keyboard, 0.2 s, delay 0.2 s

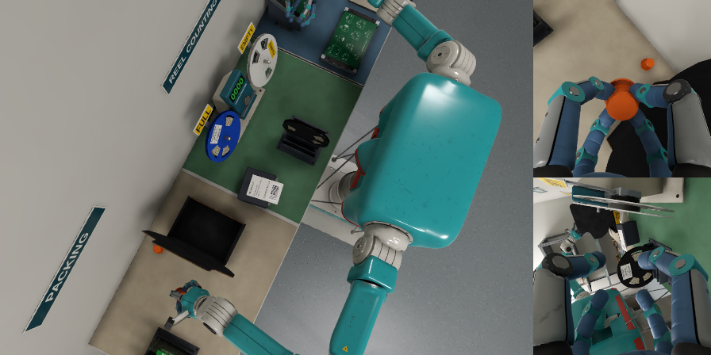R 98 1053 690, -42 32 -85, 82 53 -21, 46, tips 0 -30 123, 29 0 123, 0 30 123, -30 0 123. L -242 1037 -192, -61 79 8, -72 -59 36, 19, tips 0 18 121, 18 0 121, 0 -14 120, -15 0 120. Base. Camera 1279, 0 99 15, 100 0 0

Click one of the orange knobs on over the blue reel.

L> a7 r33 w28 i1 q3 j3 x15 middle 1 0 0 ring -1 0 0
